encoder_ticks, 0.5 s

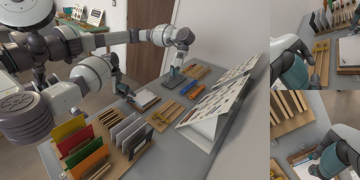R joints 129 2 -92 115 -113 84 89, 572 275 61, 78 40 -48, -45 -17 -87, 5, tips 21 40 153, 24 76 155, 9 53 91. L joints 130 75 -81 87 120 -81 -54, 713 488 161, 0 0 -100, -38 93 0, 12, tips 24 -35 133, 26 -81 135, 8 -54 93. Torso joints 273. Base. Camera 948 -196 584, -47 63 -62, 77 64 6
3510,2076,1005,3358,762,3004,3066,5,21,40,153,24,76,155,9,53,91,3527,2898,1129,3043,3416,1132,1431,12,24,-35,133,26,-81,135,8,-54,93,273,0,0,2048

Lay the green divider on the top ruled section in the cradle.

3504,2146,1119,3354,959,3006,3052,5,22,40,153,24,76,155,9,54,93,3525,2897,1128,3043,3416,1133,1430,12,24,-35,133,26,-81,135,8,-55,92,274,0,0,2048
